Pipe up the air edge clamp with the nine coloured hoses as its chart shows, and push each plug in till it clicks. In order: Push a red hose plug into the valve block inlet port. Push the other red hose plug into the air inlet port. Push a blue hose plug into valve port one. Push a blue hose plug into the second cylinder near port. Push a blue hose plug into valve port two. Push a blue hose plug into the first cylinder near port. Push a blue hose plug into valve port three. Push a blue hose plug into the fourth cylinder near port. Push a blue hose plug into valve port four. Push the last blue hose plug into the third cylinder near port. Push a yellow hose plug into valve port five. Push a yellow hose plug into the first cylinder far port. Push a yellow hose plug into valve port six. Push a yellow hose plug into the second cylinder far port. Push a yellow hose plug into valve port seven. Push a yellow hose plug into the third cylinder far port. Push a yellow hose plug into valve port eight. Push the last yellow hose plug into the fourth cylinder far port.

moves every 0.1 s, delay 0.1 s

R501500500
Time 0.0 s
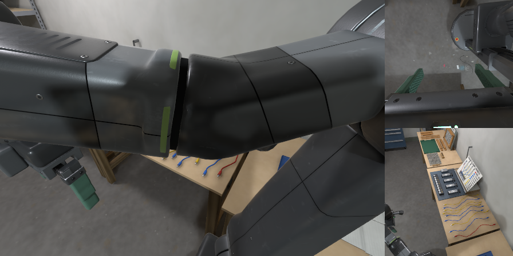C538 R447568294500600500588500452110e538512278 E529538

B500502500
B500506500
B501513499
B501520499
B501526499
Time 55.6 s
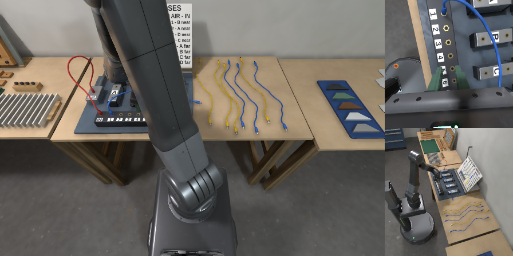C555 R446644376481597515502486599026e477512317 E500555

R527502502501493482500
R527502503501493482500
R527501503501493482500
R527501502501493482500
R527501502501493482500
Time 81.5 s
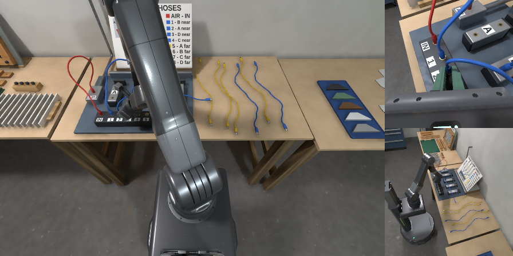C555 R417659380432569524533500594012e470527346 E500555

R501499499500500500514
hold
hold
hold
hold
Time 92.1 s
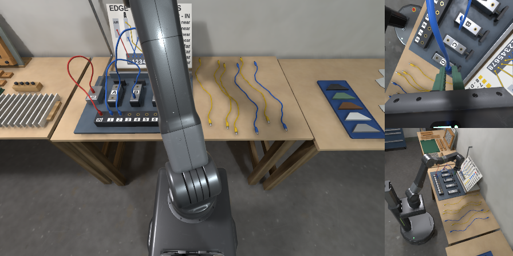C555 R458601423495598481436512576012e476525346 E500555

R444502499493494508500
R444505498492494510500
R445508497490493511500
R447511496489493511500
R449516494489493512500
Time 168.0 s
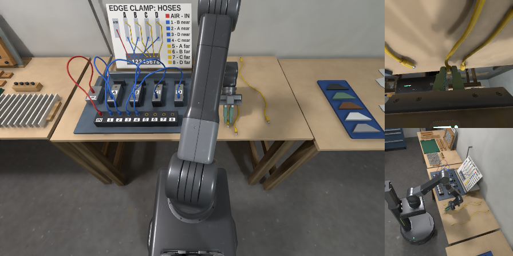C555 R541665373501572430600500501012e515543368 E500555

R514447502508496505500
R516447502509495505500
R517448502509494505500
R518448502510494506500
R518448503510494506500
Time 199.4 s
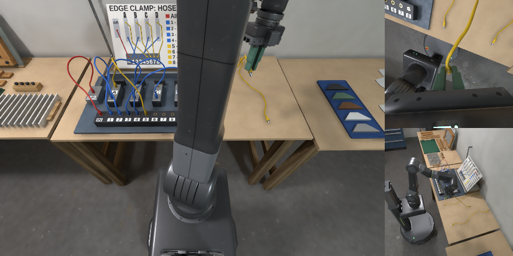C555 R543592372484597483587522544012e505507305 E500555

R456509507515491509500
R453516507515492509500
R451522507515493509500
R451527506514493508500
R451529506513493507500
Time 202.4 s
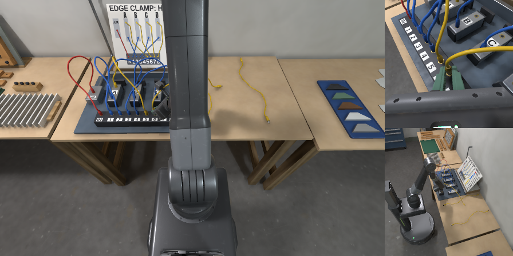C555 R457656380437569536549499587012e496522346 E500555

hold
R500501499500500500500
hold
hold
R500503499
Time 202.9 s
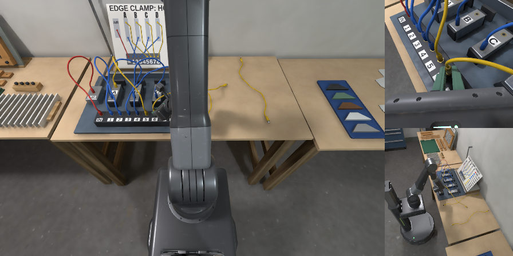C555 R457657380437569536549499587012e496523347 E500555

R500506499
R500508499
R500509499
R500510499
R500509499
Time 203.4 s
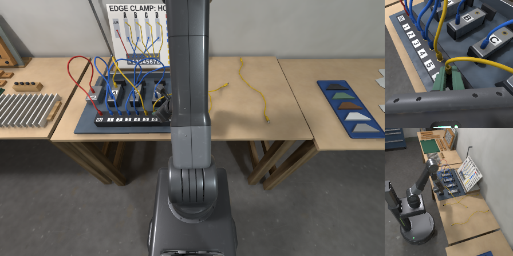C555 R456659380436568537549499587012e497525351 E500555

hold
hold
hold
R500503499
R500499499
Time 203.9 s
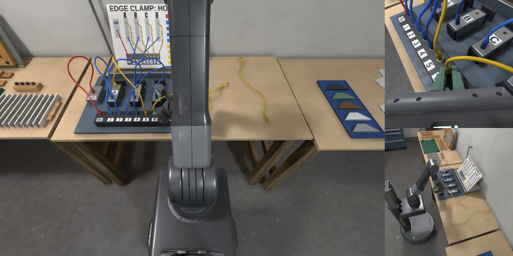C555 R457659380436567537549499587012e497525351 E500555

R500498499
hold
hold
hold
R500499499500500500514
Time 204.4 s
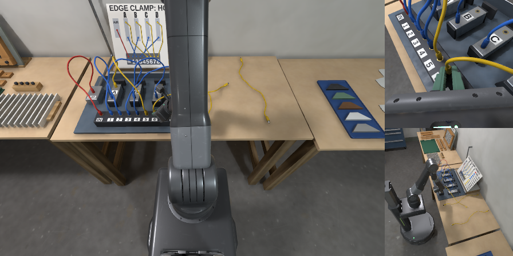C555 R457659380437569536549499587012e496524349 E500555

R500500499
hold
hold
hold
hold
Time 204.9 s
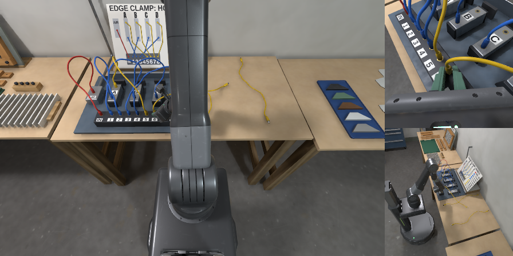C555 R457659380437569536549499587026e496524350 E500555

hold
hold
hold
R501500499
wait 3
R508490495
R517480490
R525470485500498498500
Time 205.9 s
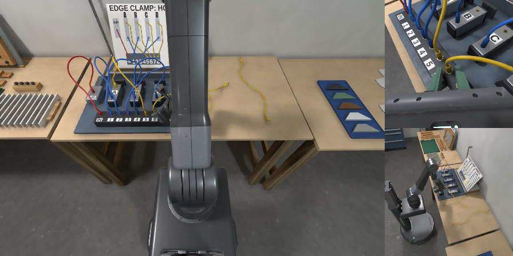C555 R460655378437569536549499587026e498521344 E500555

R529466485500496494500
R532473492501494489500
R533485502501492485500
R533494509500491484500
R533498511500491483500
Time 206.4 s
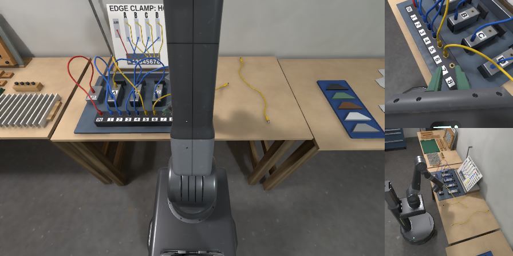C555 R477644376448580529537490592026e500510322 E500555

R532500512501490482500
R531500512501490482500
R531501512501490483500
R531501513501491483500
R531501513501491483500
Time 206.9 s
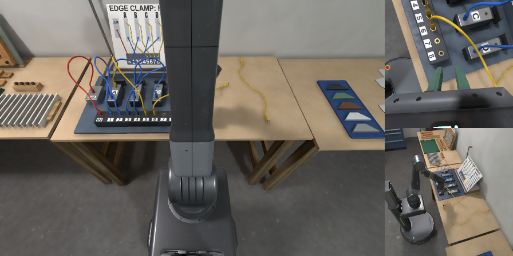C555 R492644382467592524517481597026e499510321 E500555

R531502513501490483500
R531502514501490482500
R531502514501490482500
R530502514501490483500
R531502514502491483500
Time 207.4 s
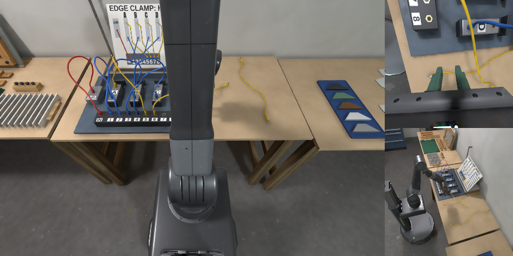C555 R509645389493597521493478597026e498512326 E500555

R531501514502491483500
R531501514501490482500
R531501514501490482500
R531501515501490483500
R530500514501491484500
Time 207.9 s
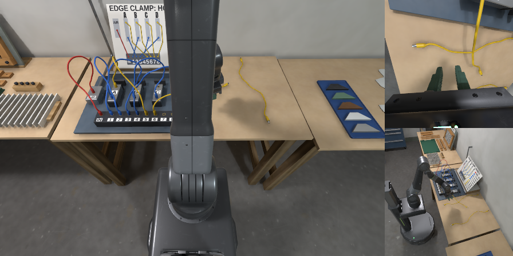C555 R527645397521595525467483593026e500515333 E500555

R528500514501491484500
R527500513501491484500
R526500513501491485500
R525499512501491486500
R524498512502492486500
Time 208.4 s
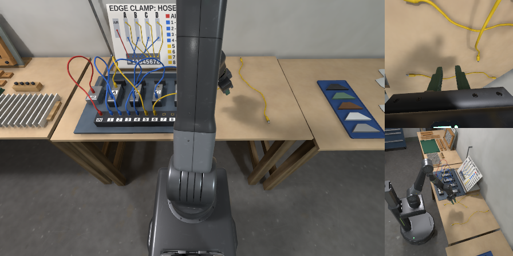C555 R540645404540587530451493587026e506518340 E500555

R520499510502493488500
R515499508501494491500
R508499504
hold
hold
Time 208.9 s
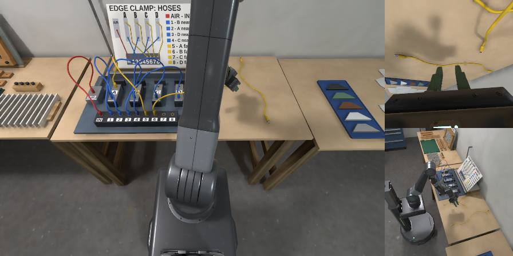C555 R548645408550579535443500582026e511521343 E500555

hold
hold
R499501513501499499500
R499504528501499498500
R498508542501498498500
R497510550502497497500
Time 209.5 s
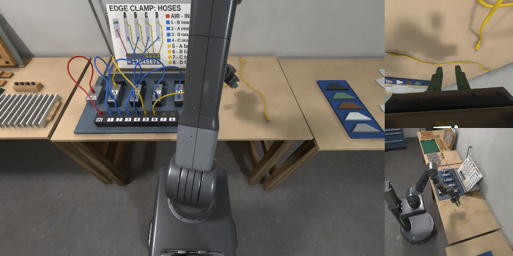C555 R548648422551577538441500581026e510525350 E500555

R497512553502497497500
R497515551502498497500
R497522541502498498500
R498527528502498499500
R499526514
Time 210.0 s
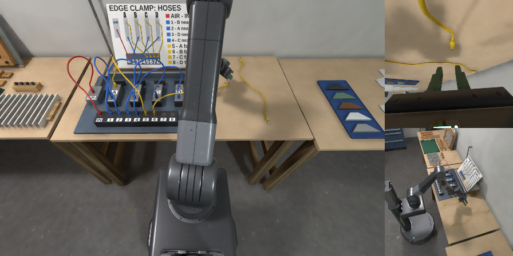C555 R547658442553574541438500578026e509540367 E500555

R499521503
R499512499
hold
hold
hold
hold
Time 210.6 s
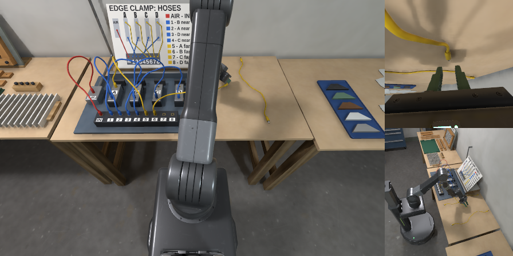C555 R547664444552574542438500578026e511544370 E500555

R500508499502498497500
R499517499503497496500
R499520499502498497500
R499516499501499499500
R499509499501499500500
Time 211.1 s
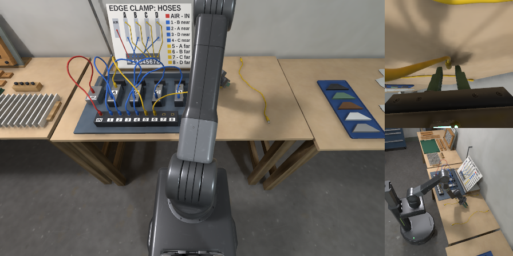C555 R546671444554571545436500576026e513550374 E500555

R500503499
hold
hold
R500499499500500500474
hold
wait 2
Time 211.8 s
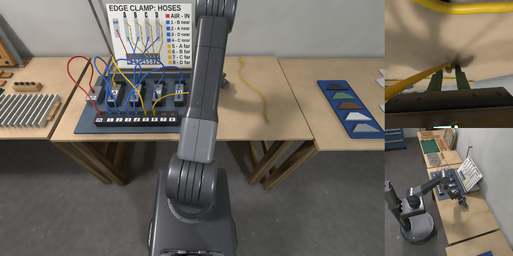C555 R547672443554570546435500576018e514550375 E500555

hold
hold
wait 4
R499499499
hold
hold
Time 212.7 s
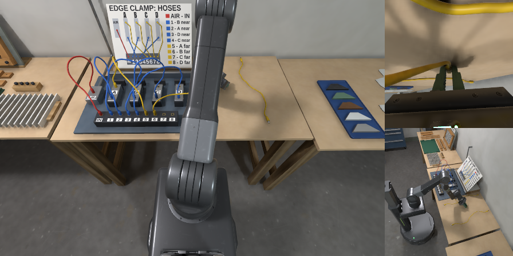C555 R546672443554570546435500576012e514550375 E500555

hold
R499486499
R499472499
R498461497498500502500
R498458496495500504500
R497461496494499505500
